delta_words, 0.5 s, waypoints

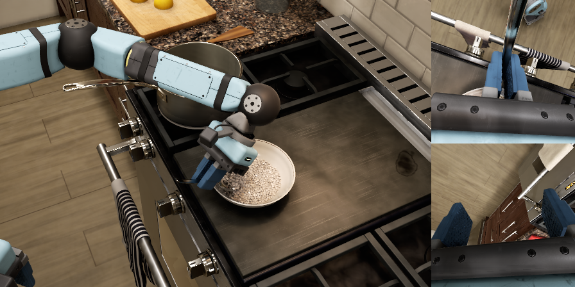R -252 581 260, 0 100 0, 33 0 95, 94. L -9 749 600, -55 72 -42, -61 0 79, 8. Camera 922, 1 73 68, 100 -2 0

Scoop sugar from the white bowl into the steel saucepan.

R right 0 L right 21 down 30 away 16 tipaway 3 tipright 4 close 8
